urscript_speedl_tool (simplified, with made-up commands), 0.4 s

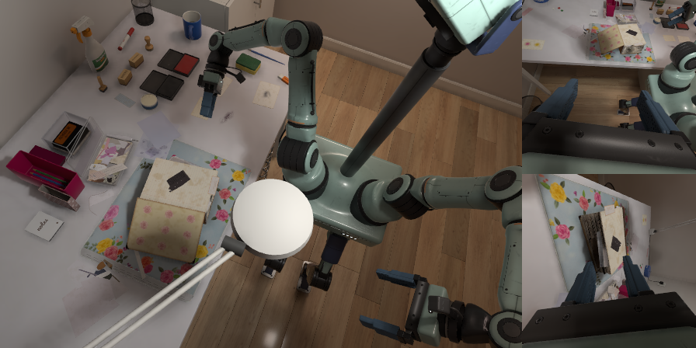R -85 910 715, -17 54 -82, -11 -84 -53, 44. L 304 702 115, -70 62 36, 48 4 88, 94. Camera 1104, 9 87 48, 99 -10 0

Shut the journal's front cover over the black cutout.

right: speedl(in_tool([0.000, 0.000, -0.002, 0.00, 0.00, 0.00]), a=5)
right: rq_move(136)
left: speedl(in_tool([0.002, -0.016, 0.034, -0.02, 0.02, 0.01]), a=5)
left: rq_move(0)
